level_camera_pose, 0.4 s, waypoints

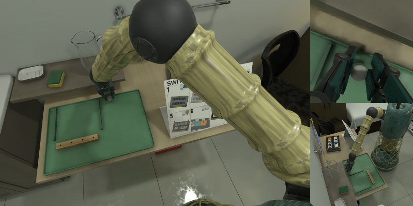R -252 743 568, -11 95 29, 93 0 36, 27. Base. Camera 800, 0 82 57, 100 0 0
R437686392489595529593500536027 B500500500

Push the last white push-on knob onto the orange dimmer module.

R471684400497595530599500511015
